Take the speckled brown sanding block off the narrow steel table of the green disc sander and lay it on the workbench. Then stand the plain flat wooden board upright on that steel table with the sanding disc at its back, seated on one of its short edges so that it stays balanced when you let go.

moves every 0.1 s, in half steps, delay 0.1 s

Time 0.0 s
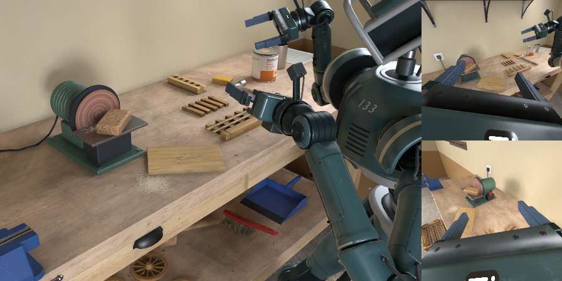C528 R530596602405529490481470593110e601651628 L521595483460507591588531536110e569636380

hold
Re489504498
Re471508494
Re457512491
R499500498e451510490
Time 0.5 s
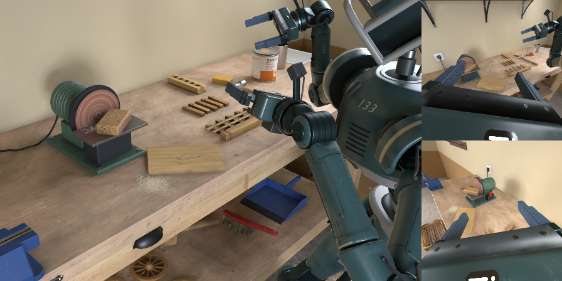C528 R530596602405529490481470593110e598652627 L521594483460507591588531536110e569636380

Re451510490
Re450508489
Re448506485
Re448504483
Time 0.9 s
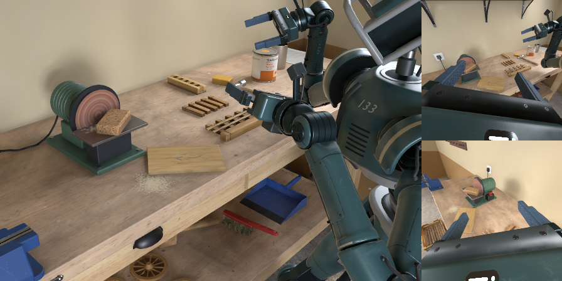C528 R530596602405529490481470593110e588654625 L521595483460507591588531536110e569636380

Re447504481
R490504493502496499478
R472510481503492493500
R450518467506486488500
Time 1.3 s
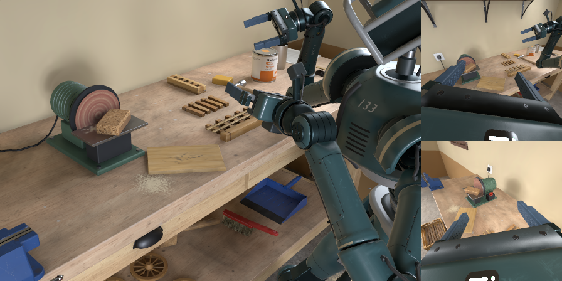C528 R527597600406531487478470593099e579654622 L521595483460507591588531536110e569636380

R429526455510480483500
R414532448512474479500
R408534443512472479500
R409534442512472479500
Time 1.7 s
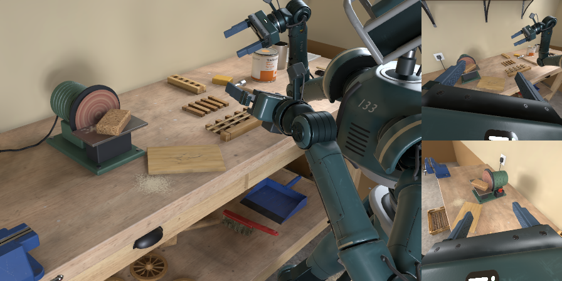C528 R513602592413543477461467586088e579650625 L521595483460507591588531537110e569636380

R409534442513474481500e480432524
R412534445511474480500e442452497
R412534445511474480500e411474472
R407532441512472479500e396484454
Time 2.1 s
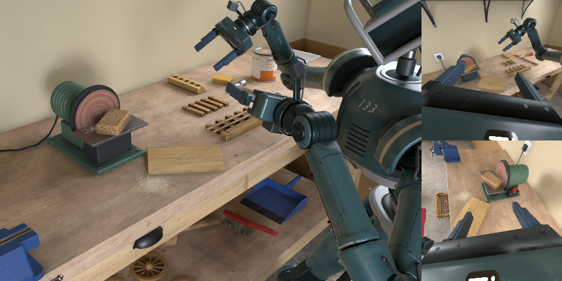C528 R495610580426558466441468574088e574638628 L521595483459507591588531537110e569636380

R407532441513472481500e394484440
R408532440513472481500
R411532441512472479500
R409532442512472479500
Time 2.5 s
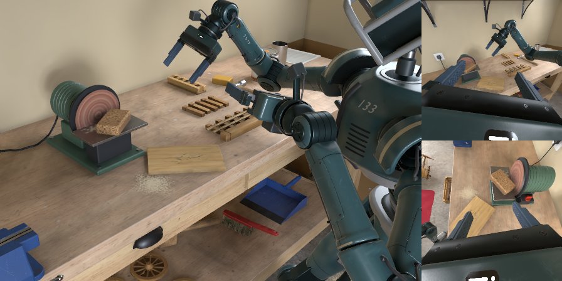C528 R475617569444572459423473558088e552634617 L521595483459507591588531537110e569636380

R409532442512472479500
R412532445513474481500
R418528450512476482500
R426528455510478483500
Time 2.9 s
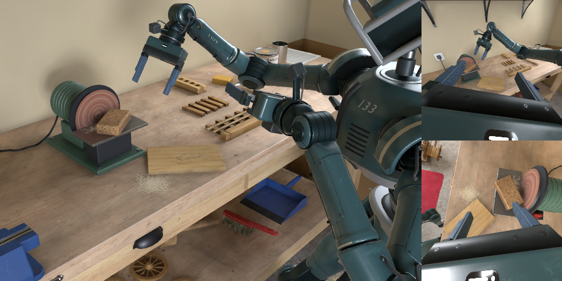C528 R457624558464583457410481540088e535626600 L521595483459507591588531537110e569636380

R436536455508482487500
R443546455507486490500
R458548461505490494500
R474542470
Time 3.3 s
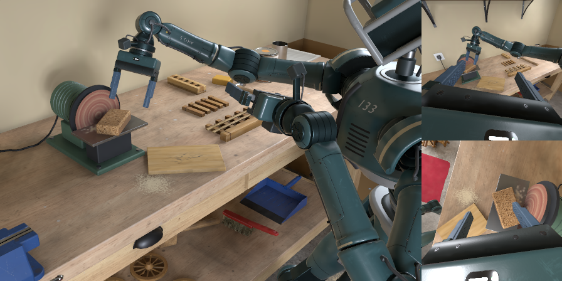C528 R443634548478588458404489527088e525612577 L521595483459507591588531537110e569636380

R486532480502498499500
R494518492
R498504497
hold
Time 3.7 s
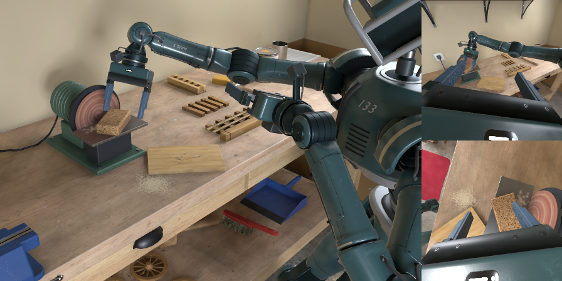C528 R442638546479589459404490526088e524612574 L521595483460507591588531536110e569636380

hold
R503514505500502503500
R510528510
R515536514500502503500
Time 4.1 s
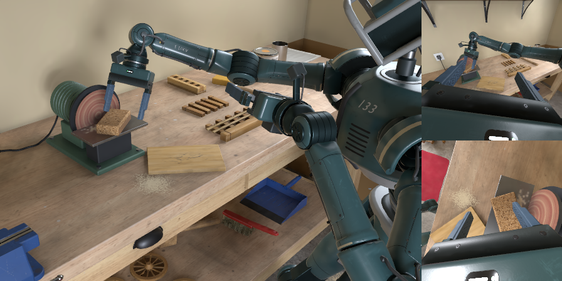C528 R442640546478589459404489527088e524614575 L521595483460507591588531536110e569636380

R513528511
R515516507500502500500
R519506509
R529508514
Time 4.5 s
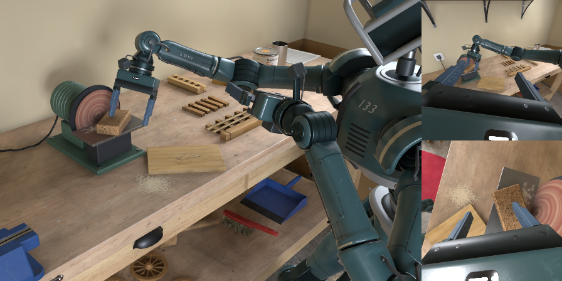C528 R445644548476588459405487528088e526622582 L521594483460507591588531536110e569636380

R538508519
R542508521
R542508521
R535508514
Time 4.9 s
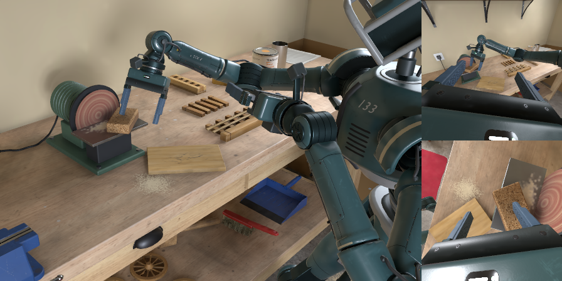C528 R452644552475588459405486528088e530627590 L521595483460507591588531536110e569637380

R524504510
R511488509
R499470513
R478458528499500498500
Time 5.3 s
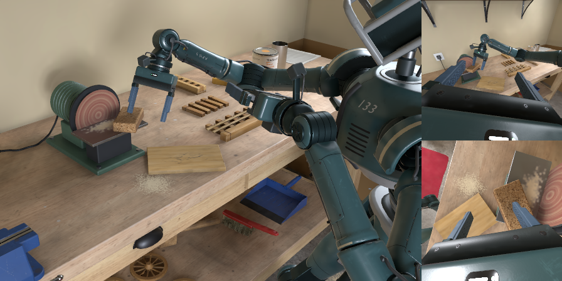C528 R456642554476588460405487528088e533629595 L521595483460507591588531536110e569637380

R461462545
R459472546
R471484535
R486492518
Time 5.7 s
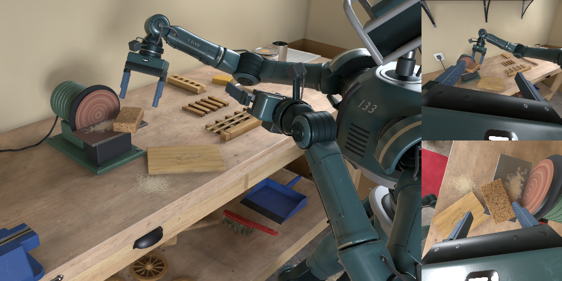C528 R449635563477588459405488528088e529618591 L521595483460507591588531536110e569636380

hold
R498500501
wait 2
R490514493500498500500
R480530485502496499500
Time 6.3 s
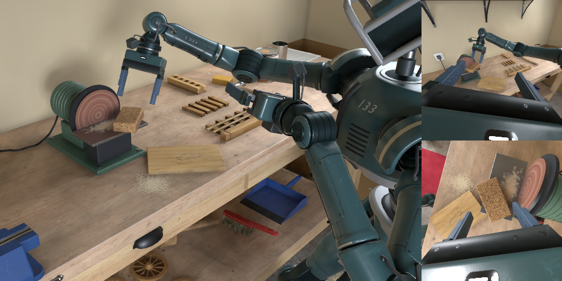C528 R448635564477588459405488528088e529617590 L521595483460507591588531536110e569636380

R477546477
R480550475502498499500
R487548478
R490536483
